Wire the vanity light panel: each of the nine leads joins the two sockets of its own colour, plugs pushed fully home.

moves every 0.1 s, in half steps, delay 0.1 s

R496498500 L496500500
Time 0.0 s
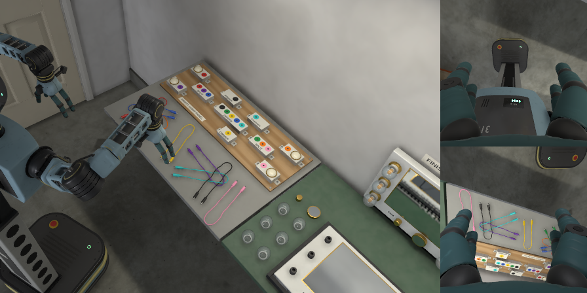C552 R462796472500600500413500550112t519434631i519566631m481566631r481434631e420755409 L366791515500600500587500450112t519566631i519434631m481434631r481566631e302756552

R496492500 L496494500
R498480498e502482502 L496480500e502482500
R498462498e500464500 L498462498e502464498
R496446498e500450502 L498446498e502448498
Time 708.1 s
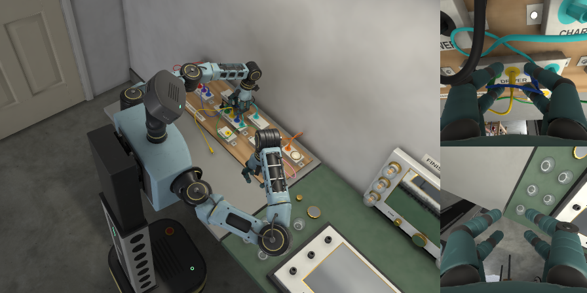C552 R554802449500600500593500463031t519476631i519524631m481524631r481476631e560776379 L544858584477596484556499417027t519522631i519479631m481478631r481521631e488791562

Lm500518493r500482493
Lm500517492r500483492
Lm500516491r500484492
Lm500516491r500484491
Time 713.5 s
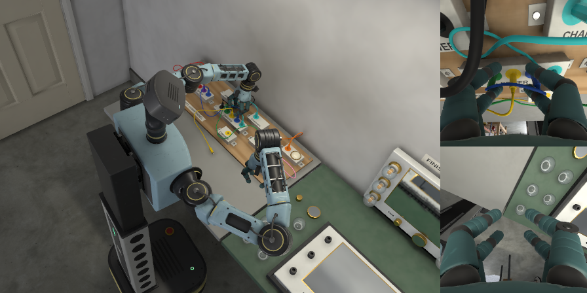C552 R554802449500600500593500463031t519476631i519524631m481524631r481476631e560776379 L544860584477596484557500418032t519524631i519476631m481476631r481523631e489792560

L498510498
hold
Lr500503501
Lm500499500r500504501
Lm500502500r500497501
Lm500512499r500488499
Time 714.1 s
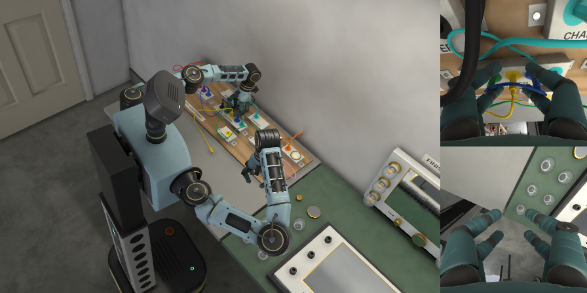C552 R554802449500600500593500463031t519476631i519524631m481524631r481476631e560776379 L544861584477596483556499417032t519524631i519476631m481477631r481522630e489793560

Lm500518494
Lm500517494
Lm500516493
Lm500516492r500496499
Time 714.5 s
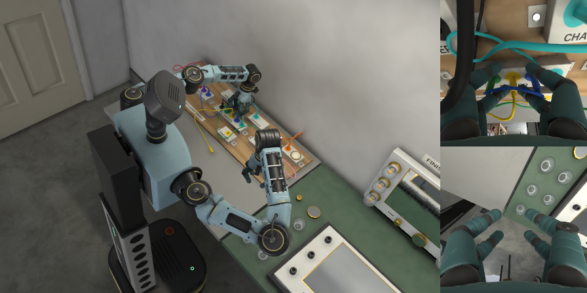C552 R554802449500600500593500463031t519476631i519524631m481524631r481476631e560776379 L544862584477596484556500417032t519524631i519476631m481488628r481513630e489793560

Lm500517491r500494499
hold
Lm500516491
hold
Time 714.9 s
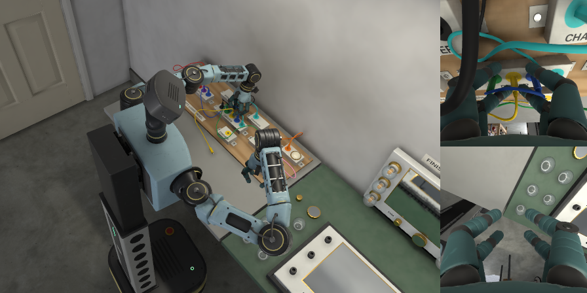C552 R554802449500600500593500463031t519476631i519524631m481524631r481476631e560776379 L544862585477596484556500417032t519524631i519476631m481491627r481514631e489793560

hold
L496498498
L496494500
L494492500
hold
L494494498
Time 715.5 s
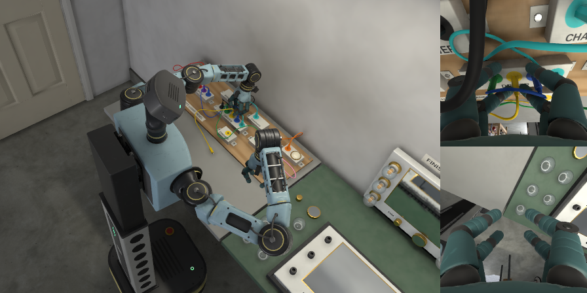C552 R554802449500600500593500463031t519476631i519524631m481524631r481476631e560776379 L544861585477596484556500417032t519524631i519476631m481493627r481516632e489793560

hold
hold
hold
L496494496
hold
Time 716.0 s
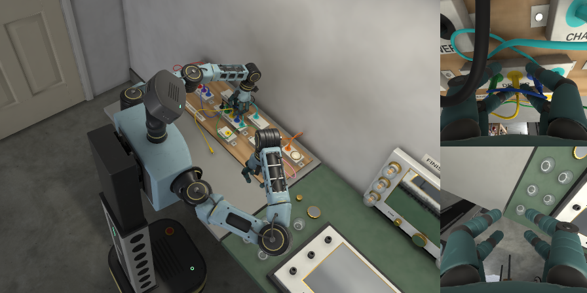C552 R554802449500600500593500463031t519476631i519524631m481524631r481476631e560776379 L544861585477596484556500417032t519524631i519476631m481495625r481517632e488792561

L496494496
hold
hold
L496494496
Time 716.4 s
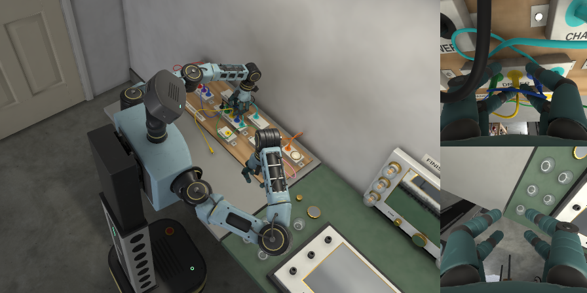C552 R554802449500600500593500463031t519476631i519524631m481524631r481476631e560776379 L544861585477596484556500417032t519524631i519476631m481497624r481517632e488792561

L496492496
hold
hold
hold
hold
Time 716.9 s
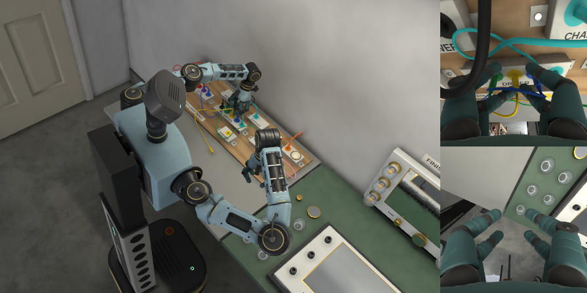C552 R554802449500600500593500463031t519476631i519524631m481524631r481476631e560776379 L544860585477596484556500417032t519524631i519476631m481497624r481516632e488791562

Lt500503500i500498500m500472507r500512498
L496498498m500467507r500514498
Lt500502500m500464506r500516498
L496498498m500485502r500510499
L496488500r500508500
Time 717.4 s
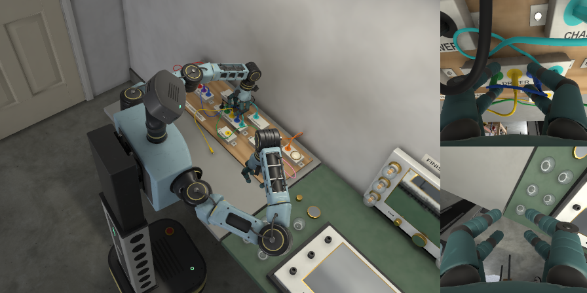C552 R554802449500600500593500463031t519476631i519524631m481524631r481476631e559776379 L544860585477596484556500417035t519526631i519474631m481474630r481525630e489792561

L494474500
L496446498500502498500
L496420498502504498500m500495501r500504501
L500400494504512494500r500498501
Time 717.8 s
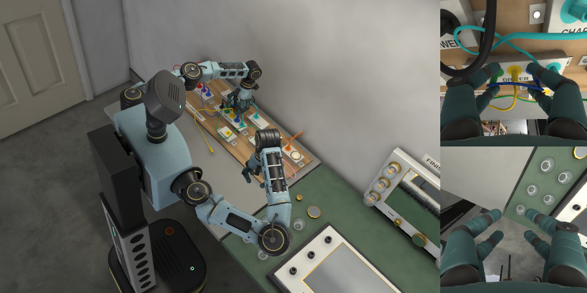C552 R554802449500600500593500463031t519476631i519524631m481524631r481476631e560776379 L544854585477596485556500417036t519526631i519474631m481469631r481531630e486787564

L502394490506520488500m500503500r500495501e468436528
L504410488508528484500m500505499e462438526
L506434486510532480500m500506499r500496500
L508460486510536478500
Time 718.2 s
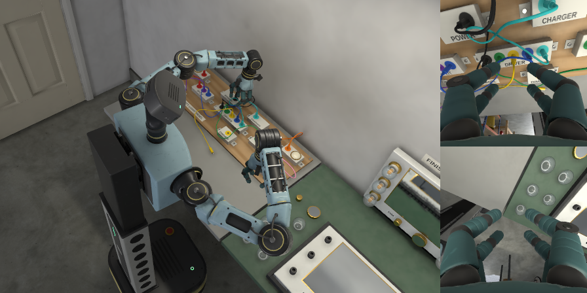C552 R554802449500600500593500463031t519476631i519524631m481524631r481476631e560776379 L545839584481598490548500412036t519526631i519474631m481470631r481528631e481779568

L508474486508538476500m500502500
L508484486506538476500
L506488486506536476500
L506490486504536476500
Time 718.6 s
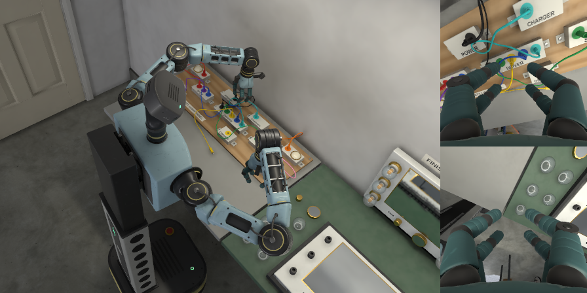C552 R554802449500600500593500463031t519476631i519524631m481524631r481476631e560776379 L547834582494600499527500404036t519526631i519474631m481473631r481527631e474774573

L506490486504536476500
L506490488502538474500
L506490488500538474500
L504490488498538474500
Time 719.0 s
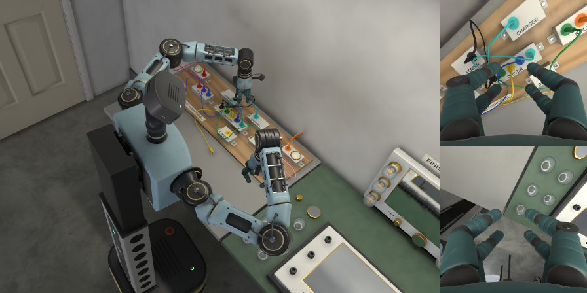C552 R554802449500600500593500463031t519476631i519524631m481524631r481476631e560776379 L549832580508600501505501400036t519526631i519474631m481473631r481526631e467773576

L504490488498536476500
L504490488496536476500
L504490490494536476500e466510512
L504492490492536476500e470508510
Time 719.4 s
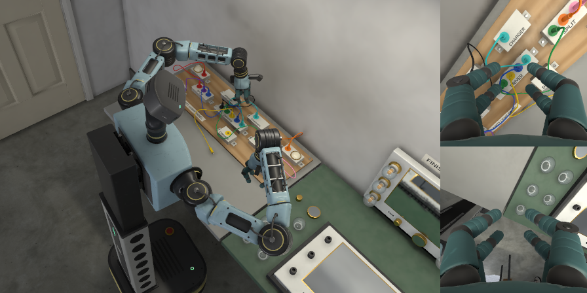C552 R554802449500600500593500463031t519476631i519524631m481524631r481476631e560776379 L550830578523597497483501401036t519526631i519474631m481473631r481526631e461775579

L502492490492538474500
L500492488490538476500
L496494488490536476500
L488496482488536476500
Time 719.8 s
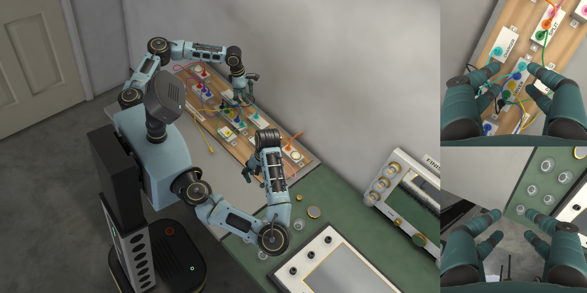C552 R554802449500600500593500463031t519476631i519524631m481524631r481476631e560777379 L551829575535593486461500408036t519526631i519474631m481473631r481526631e455777581

L480500474486536476500
L466506464484536478500
L456508459484536478500
L441512449482536478500
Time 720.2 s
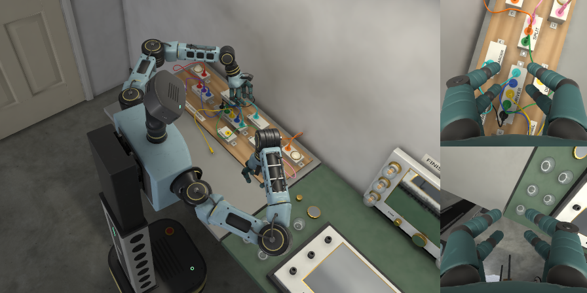C552 R554802449500600500593500463031t519476631i519524631m481524631r481476631e560777379 L549829571542586470443500418036t519526631i519474631m481473631r481526631e449781583

L431518441480536478500
L419524431478534480500
L411528425478534482500
L407534423476532482500e426518493
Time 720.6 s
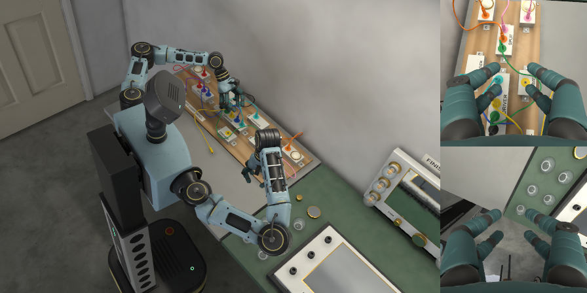C552 R554802449500600500593500463031t519476631i519524631m481524631r481476631e560777379 L538832561545576453427501432036t519526631i519474631m481473631r481526631e437786584

L407542425474530482500e434512491
L413556431470528482500e444518489
L421568439468526482500
L437582453466520482500
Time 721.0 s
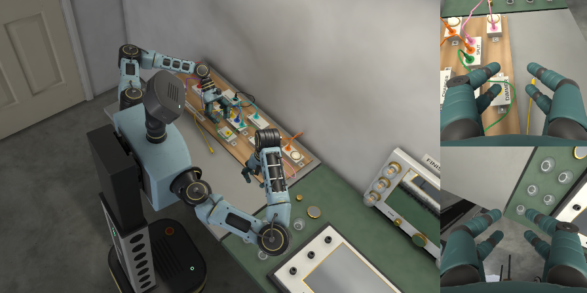C552 R554802449500600500593500463031t519476631i519524631m481524631r481476631e560776379 L523838548543563435416501446036t519526631i519474631m481473631r481526631e424789582

L454588469466514484500
L472586484472508486500
L484574492476504488500
L492554498484502490500
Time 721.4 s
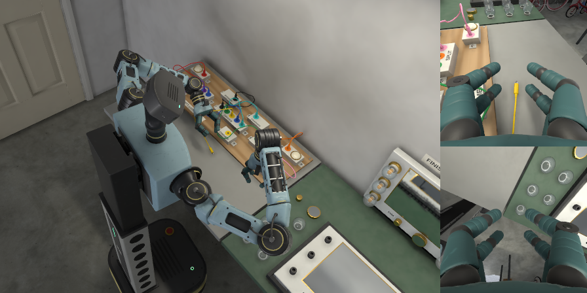C552 R554802449500600500593500463031t519476631i519524631m481524631r481476631e560776379 L514852542541544420411500454036t519526631i519474631m481473631r481526631e422795581

L496536498490500494500
L498518498
hold
hold
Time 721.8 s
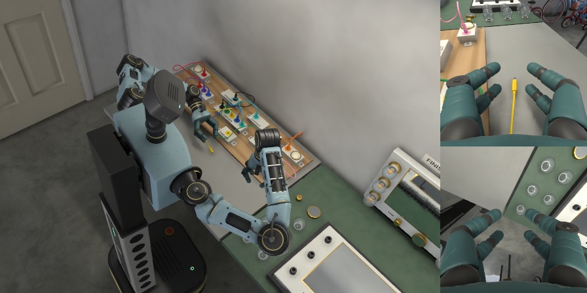C552 R554802449500600500593500463031t519476631i519524631m481524631r481476631e560776379 L513860541542536417411500455036t519526631i519474631m481473631r481526631e425800581

hold
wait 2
L500500500
L502500500
hold
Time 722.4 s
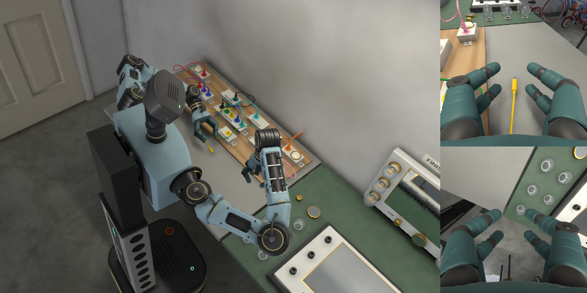C552 R554802449500600500593500463031t519476631i519524631m481524631r481476631e560776379 L513860542542536417411500455036t519526631i519474631m481473631r481526631e425800581

hold
hold
L500508492500502500500t500496500i500505500m500505500r500495500
L504516486500504500500
L506528478t500496500m500505500
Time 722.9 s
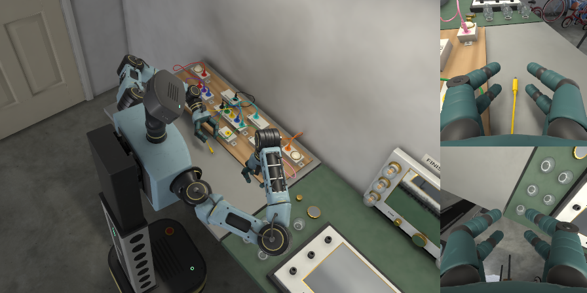C552 R554802449500600500593500463031t519476631i519524631m481524631r481476631e560776379 L514860541542536417411500455035t519525631i519475631m481474631r481526631e425801581

L508534476500504500500t500496500i500504500m500505500r500496500e520532494
L506538474500504500500t500493498i500512497m500512497r500489497e518538492
L506538478500504500500t500498500i500502500m500502500r500498500e514542488
L502532484t500492498i500513496m500513496r500487496
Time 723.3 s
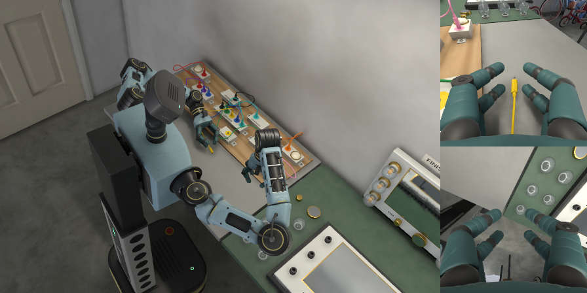C552 R554802449500600500593500463031t519476631i519524631m481524631r481476631e560776379 L515866538540536415410500457022t519519631i519481631m481481631r481519631e429805580

L502522490t500502501i500496501m500496501r500503501
L500512496t500502501
Lm500493502
hold
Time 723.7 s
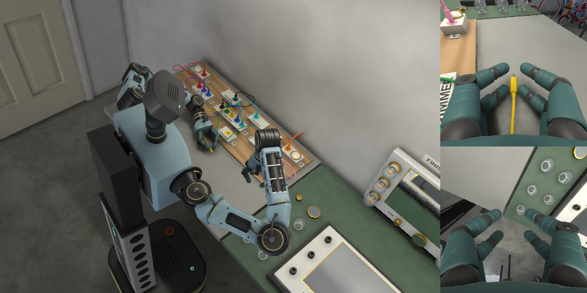C552 R554802449500600500593500463031t519476631i519524631m481524631r481476631e560776379 L516870536539536415409500458017t519518630i519485630m481484630r481516630e430809578

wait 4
L498498498
Lm500499501
hold
hold
Lm500515496r500487497
Lm500518493r500483494
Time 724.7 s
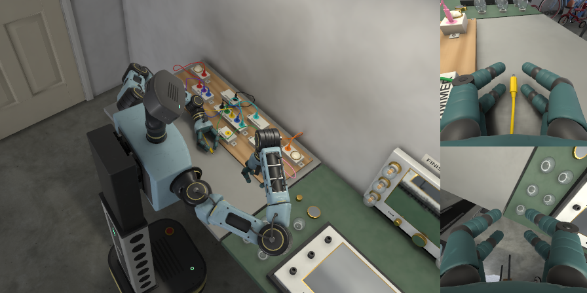C552 R554802449500600500593500463031t519476631i519524631m481524631r481476631e560776379 L516870536539536415409500458022t519519631i519481631m481481632r481519631e430809578

Lm500518493r500484494
Lm500517492r500483492
hold
Lm500517492
hold
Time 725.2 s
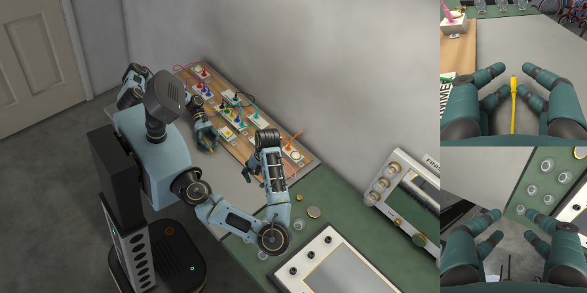C552 R554802449500600500593500463031t519476631i519524631m481524631r481476631e560776379 L516870535539536415409500458022t519519631i519481631m481489629r481511629e430809578

Lr500484492
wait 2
L498490500502498500500
L494478500506496502500
L492454498512492504500
L488436498516490508500
L494420500522484512500
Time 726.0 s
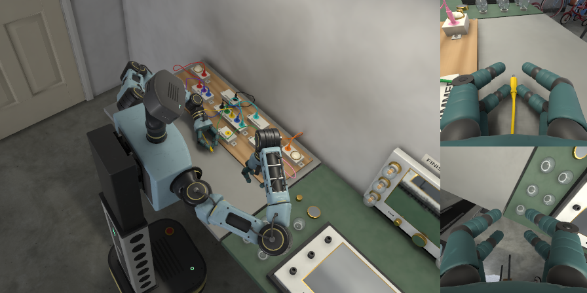C552 R554802449500600500593500463031t519476631i519524631m481524631r481476631e560776379 L515867536540539417410500456022t519519631i519481631m481489629r481511629e427806579

L500416504526480516500
L514420510530478518500
L524430514530476520500
L534442516528476520500
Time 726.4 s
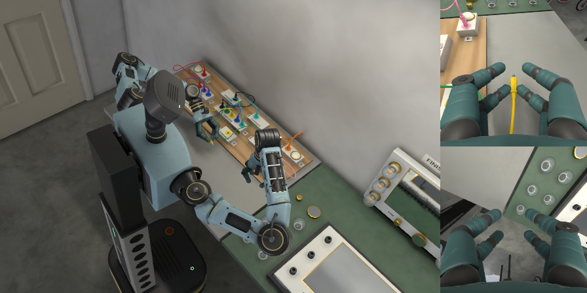C552 R554802449500600500593500463031t519476631i519524631m481524631r481476631e560776379 L516853537545557431416500446022t519519631i519481631m481489629r481511629e419795580

L540450518528474522500
L542456520526474524500
L544458521526474524500
L544460521526474526500
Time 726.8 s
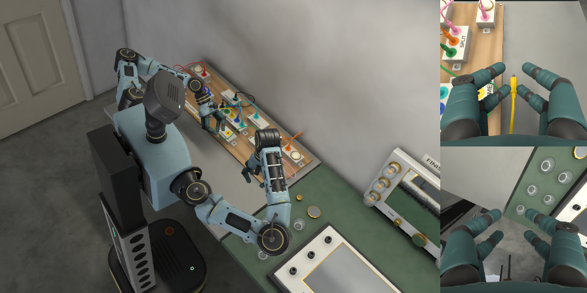C552 R554802449500600500593500463031t519476631i519524631m481524631r481476631e560776379 L522845540545571446424500435022t519519631i519481631m481489629r481511629e422792581

L542460522526474526500
L540460522526476528500
L540460520526476528500
L538462520524476530500
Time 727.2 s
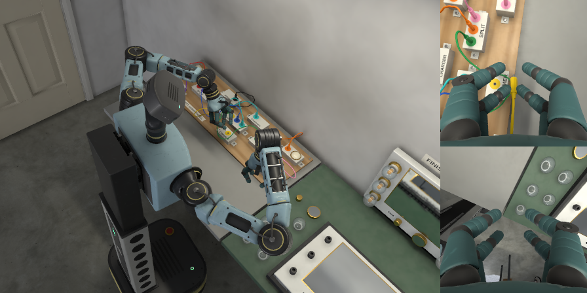C552 R554802449500600500593500463031t519476631i519524631m481524631r481476631e560776379 L530838545538586467435499424022t519519631i519481631m481489629r481511629e437790584

L536464518524476530500e592470495
L532468518522476532500e590466491
L528472516522476532500
L520480514520476532500
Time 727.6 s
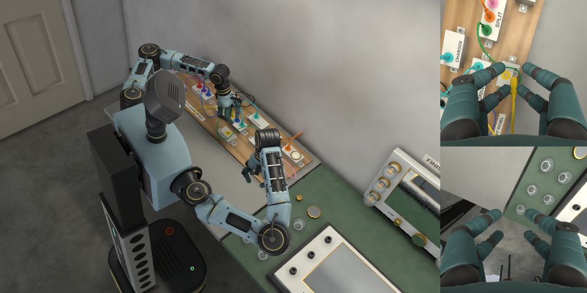C552 R554802449500600500593500463031t519476631i519524631m481524631r481476631e560776379 L536833549527595482445499416022t519519631i519481631m481489629r481511629e448786583

L514488510518476532500
L512494508516476534500
L510496508516476534500
L510498508516476534500
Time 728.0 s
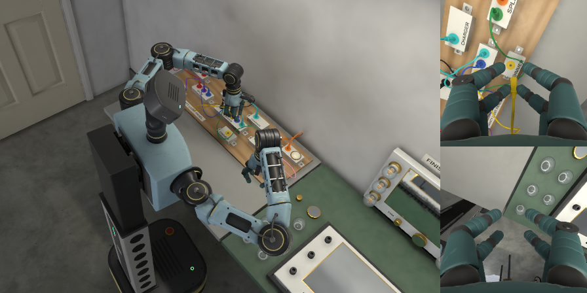C552 R554802449500600500593500463031t519476631i519524631m481524631r481476631e560776379 L539831551507600496460499408022t519519631i519481631m481489629r481511629e465781578

L508502508514476534500
L506520506512478536500
L506544506510478536500
L504574506508478534500
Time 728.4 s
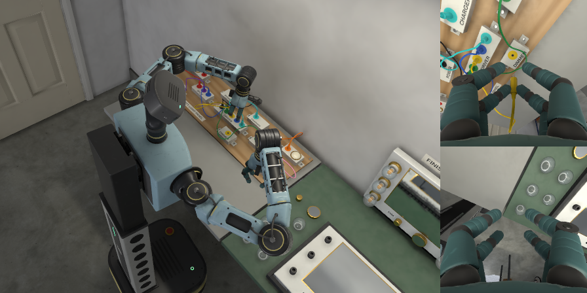C552 R554802449500600500593500463031t519476631i519524631m481524631r481476631e560776379 L540832553488599503472499404022t519519631i519481631m481489629r481511629e473780574

L502592506508480530500
L500594504506484524500
L498580502504488518500e534534468
L498556500504492512500
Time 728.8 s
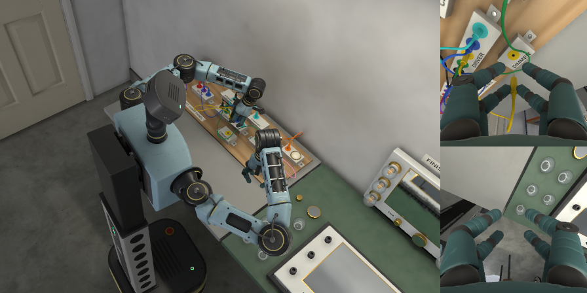C552 R554802449500600500593500463031t519476631i519524631m481524631r481476631e560776379 L541846554468595505484499401022t519519631i519481631m481489629r481511629e483786567

L498536500
L498518500502498502500
hold
hold
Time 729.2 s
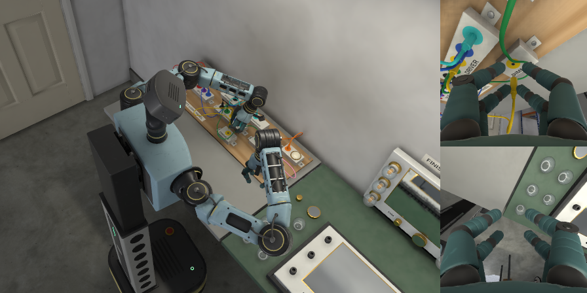C552 R554802449500600500593500463031t519476631i519524631m481524631r481476631e560776379 L541854554463593505488500401022t519519631i519481631m481489629r481511629e486789564

hold
hold
hold
hold
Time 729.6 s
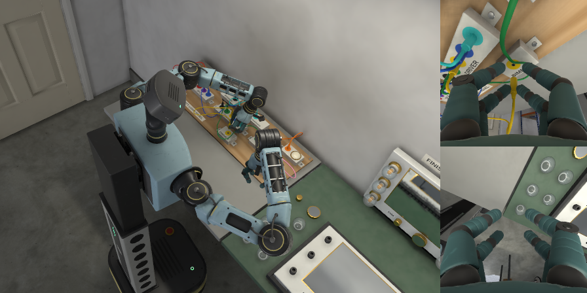C552 R554802449500600500593500463031t519476631i519524631m481524631r481476631e560776379 L541854554463593505488500401022t519519631i519481631m481489629r481511629e486789564

L496498502
hold
hold
hold
L500508500500500502500
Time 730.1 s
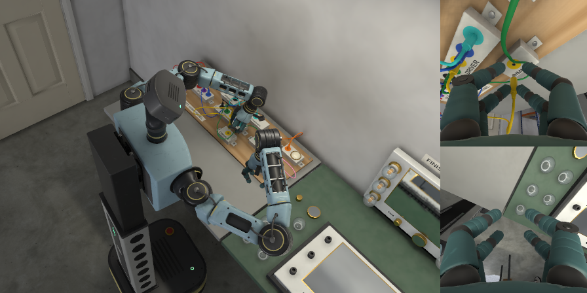C552 R554802449500600500593500463031t519476631i519524631m481524631r481476631e560776379 L541854554463593505488500401022t519519631i519481631m481489629r481511629e486789564

L502518500
L504526498
L502526500500500502500
L500522500
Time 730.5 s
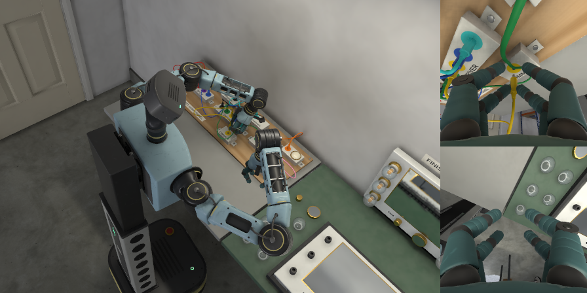C552 R554802449500600500593500463031t519476631i519524631m481524631r481476631e560776379 L541857554462592505488500401022t519519631i519481631m481489629r481511629e487791562

L496518500
L494512500
L490508500
L490506502
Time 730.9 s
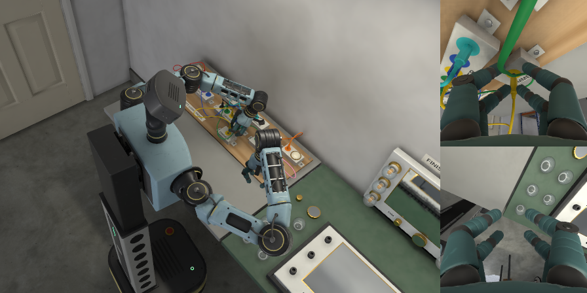C552 R554802449500600500593500463031t519476631i519524631m481524631r481476631e560776379 L541860554461592505488500401022t519519631i519481631m481489629r481511629e488793561

L490506502
L494506500
L498506500
L498510500
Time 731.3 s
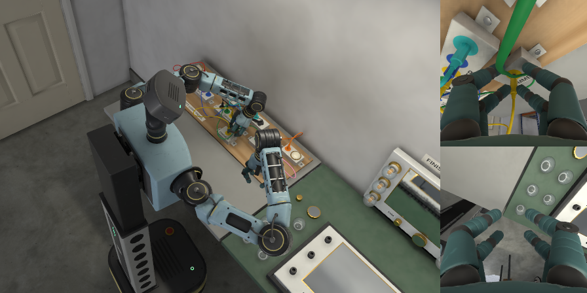C552 R554802449500600500593500463031t519476631i519524631m481524631r481476631e560776379 L540861554461592505488500401022t519519631i519481631m481489629r481511629e487793562

L498514500
L496514500
hold
hold
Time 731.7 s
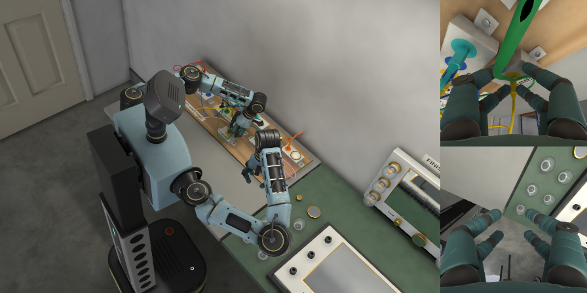C552 R554802449500600500593500463031t519476631i519524631m481524631r481476631e560776379 L541862554461592505488500401022t519519631i519481631m481489629r481511629e488794561

R498498502
hold
L496506502m500513495r500488495
L496500500m500504498r500496498
L496494500500500500500t500501500i500499500m500499500r500501500
Lt500502500i500498500m500497500r500502500
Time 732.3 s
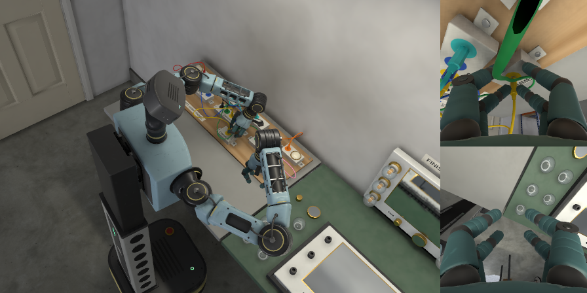C552 R554802449500600500593500463031t519476631i519524631m481524631r481476631e560776379 L540862554461592505488500401022t519519631i519481631m481489629r481512629e488794561

L498494500500500498500i500499500m500498500
L496490500500500492500
L494482500498500488500
L492478502498500484500m500496501r500503501
